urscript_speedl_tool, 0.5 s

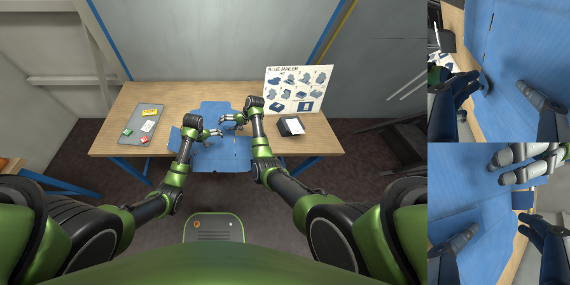R 63 692 558, -82 57 5, -57 -82 4, 65, tips 0 -42 145, 12 41 146, -12 41 146. L 16 711 467, 70 67 24, -64 74 -21, 62, tips 0 39 146, 12 -41 147, -12 -41 147. Base. Head 0 58. Camera 1556, 0 85 53, 100 0 0

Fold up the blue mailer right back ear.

speedl(in_tool([0.000, -0.005, 0.007, 0.01, 0.00, 0.00]), a=5) # right
rq_move(120) # right
set_thumb([0.000, -0.003, 0.003]) # right
set_index([0.000, 0.000, 0.000]) # right
set_middle([0.000, 0.000, 0.000]) # right
speedl(in_tool([0.000, -0.001, 0.000, 0.00, 0.00, 0.00]), a=5) # left
rq_move(85) # left
set_thumb([0.000, 0.007, -0.002]) # left
set_index([0.000, 0.000, 0.000]) # left
set_middle([0.000, 0.000, 0.000]) # left
set_base([0.000, 0.000, 0.000])
set_head([0.00, 0.00])
